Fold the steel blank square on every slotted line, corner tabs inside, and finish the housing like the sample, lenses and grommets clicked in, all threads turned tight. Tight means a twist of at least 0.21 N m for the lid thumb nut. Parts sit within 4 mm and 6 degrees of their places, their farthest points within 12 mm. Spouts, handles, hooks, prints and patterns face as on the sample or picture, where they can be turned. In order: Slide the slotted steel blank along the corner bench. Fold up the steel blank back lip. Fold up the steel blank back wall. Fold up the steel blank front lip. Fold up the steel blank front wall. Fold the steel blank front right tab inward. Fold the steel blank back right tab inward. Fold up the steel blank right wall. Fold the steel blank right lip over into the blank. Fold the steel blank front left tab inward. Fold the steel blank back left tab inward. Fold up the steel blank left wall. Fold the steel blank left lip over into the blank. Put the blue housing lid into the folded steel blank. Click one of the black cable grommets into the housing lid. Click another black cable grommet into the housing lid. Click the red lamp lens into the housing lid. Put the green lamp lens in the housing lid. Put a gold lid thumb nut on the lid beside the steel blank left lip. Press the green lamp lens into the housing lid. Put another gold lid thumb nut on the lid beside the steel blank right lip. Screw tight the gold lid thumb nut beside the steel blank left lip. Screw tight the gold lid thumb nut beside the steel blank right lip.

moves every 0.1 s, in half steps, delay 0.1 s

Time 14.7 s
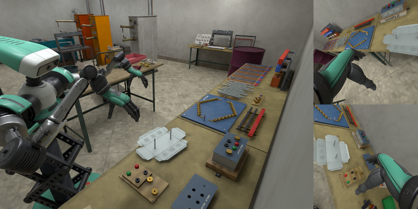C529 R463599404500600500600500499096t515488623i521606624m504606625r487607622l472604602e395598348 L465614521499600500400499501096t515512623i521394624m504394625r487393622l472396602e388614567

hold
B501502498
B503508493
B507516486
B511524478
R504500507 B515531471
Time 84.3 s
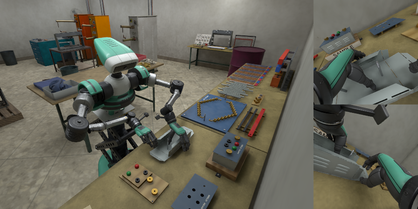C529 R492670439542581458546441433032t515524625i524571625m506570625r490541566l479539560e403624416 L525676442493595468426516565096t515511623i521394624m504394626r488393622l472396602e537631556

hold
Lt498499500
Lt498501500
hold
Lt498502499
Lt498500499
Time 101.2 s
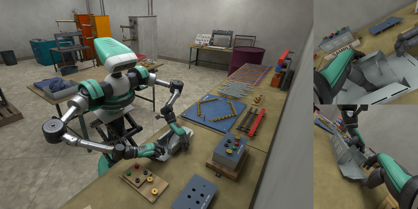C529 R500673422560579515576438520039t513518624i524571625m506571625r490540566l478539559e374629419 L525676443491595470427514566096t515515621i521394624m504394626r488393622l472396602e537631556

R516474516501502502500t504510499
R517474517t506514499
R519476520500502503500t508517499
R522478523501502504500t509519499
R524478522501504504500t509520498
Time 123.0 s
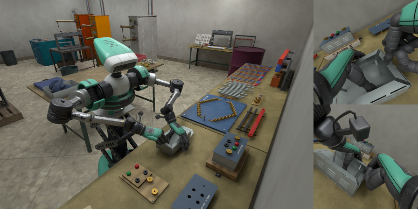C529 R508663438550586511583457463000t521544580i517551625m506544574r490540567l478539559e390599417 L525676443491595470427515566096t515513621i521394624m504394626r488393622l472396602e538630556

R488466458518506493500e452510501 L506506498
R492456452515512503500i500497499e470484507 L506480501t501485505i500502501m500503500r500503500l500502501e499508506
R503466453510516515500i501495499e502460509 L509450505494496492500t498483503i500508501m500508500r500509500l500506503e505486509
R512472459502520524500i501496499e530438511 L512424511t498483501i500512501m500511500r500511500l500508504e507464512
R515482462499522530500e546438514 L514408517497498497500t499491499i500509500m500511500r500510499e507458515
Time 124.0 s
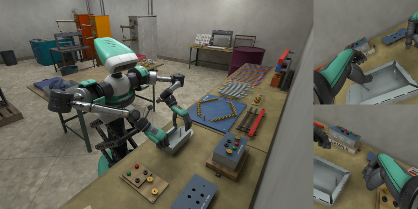C529 R509652419532594512577481439000t521544580i517548625m506544574r490540567l478539559e392588420 L532652456507594465423527558050t515482624i521417626m504419625r488418622l472415609e540620566

R498500501498500501500 L521516603496476470500t500499500i500511500m500505500r500505500l500505500e493510573
R500502500 L519516601494476468500t500498500i500505500m500505500r500505500l500504500e491510570
L519518601494476468500t500501500i500501500m500501500l500504500e487512568
L515524597496476470500t501489498i500505499m500504499e486516561
L494548570498482478500t500499500i500502500m500502500l500501500e489526530
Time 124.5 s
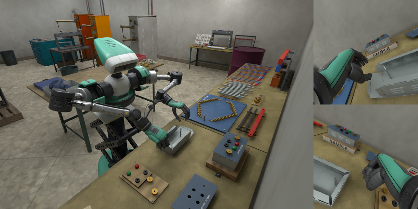C529 R509652419532594511577481439000t521544580i517548625m506544574r490540567l478539559e393587421 L539654482540585464424552539035t515478624i521428625m504428625r488428622l472426609e539622586

L468576540500490487500t501491498i500506499m500503499e496538495
L461578506t500504501i500499501m500500501
L466564487i500499500
L481536487
Li500499500
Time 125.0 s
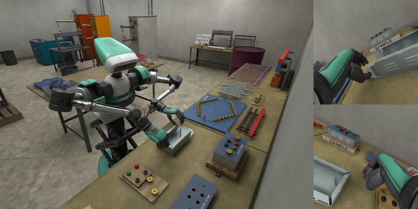C529 R509652419532594511577481439000t521544580i517548625m506544574r490540567l478539559e393587421 L533669488549581466426559534030t515475624i521431625m504430626r488429622l472427609e538631585

hold
L498500501
hold
hold
R498500501 L499502498
R497498503
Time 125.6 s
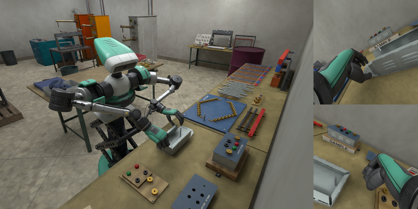C529 R509652419532594511577481439000t521544580i517548625m506544574r490540567l478539559e393587421 L532670488549581466426558534032t515476625i521430625m504430626r488429622l472427609e538632583

R497498503 L500502500
hold
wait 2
Rt500500501i499502500
Rt499500513i499514503m500501507r500499503l500499501
Rt497485536i500536504m499510530r500501522l500497513
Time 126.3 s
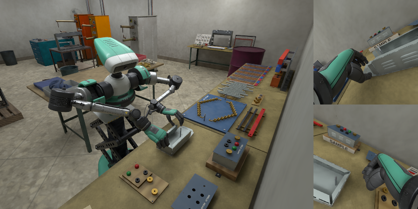C529 R509652419532594511577481439000t521544581i517548625m506544575r490540567l478539559e393587421 L532670488549581466426558534032t515476625i521430625m504430626r488429622l472427609e538632583

Rt494457542i503550501m498537547r498525548l499508537
Rt495448527i504545497m498553540r497552550l495540546
Rt497460506i503525495m499546518r498563528l493561529
Ri502511497r500537506l496553504
Rt500493498m500513499r501515498
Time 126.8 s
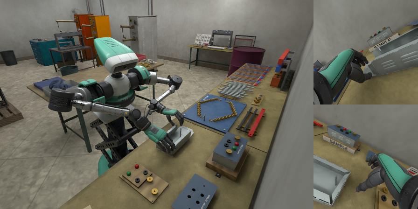C529 R509652419532594511577481439092t515492624i520601626m504597626r487595624l472586609e393587421 L532670488549581466426558534032t515476625i521430625m504430626r488429622l472427609e537632583

Rr500508499l500511495
hold
hold
R516500523e516514494
R537500547e538524492
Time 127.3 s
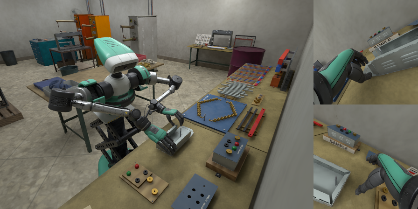C529 R509652419532594511577481438096t515488623i521606624m504606625r487607622l472603603e393587421 L532670488549581466426558534032t515476625i521430625m504430626r488429622l472427609e537632583

R555500569e560520497
R564498580
R568496584
R569498586e589494525
R566502585e591492534
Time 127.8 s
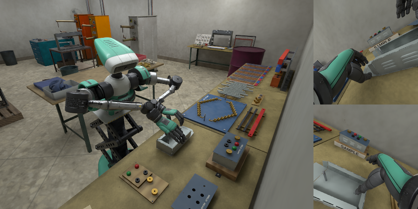C529 R524652438531594511577482439096t515488623i521606624m504606625r487607622l472603603e409590421 L533670488549581466426558534032t515476625i521430625m504430626r488429622l472427609e538632583

R562508581e585498536
R545530557e562512524
R526554531e543524511
R509564511
R503568503
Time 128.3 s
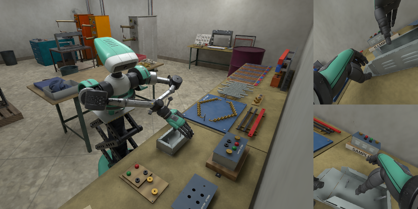C529 R537660453531594511577482439096t515488623i521606624m504606625r487607622l472603603e428591428 L532670488548581466426558534032t515476625i521430625m504430626r488429622l472427609e537632583

R500562500
R497558500e512530498
R497544500
R500530500
R500520500
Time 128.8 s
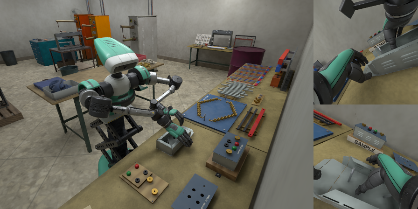C529 R537674453531594511577482439096t515488623i521606624m504606625r487607622l472603603e432600427 L532670488549581466426558534032t515476625i521430625m504430626r488429622l472427609e538632583

R500514500
R497514500
R498518501t500501500
R498522501
R498526501
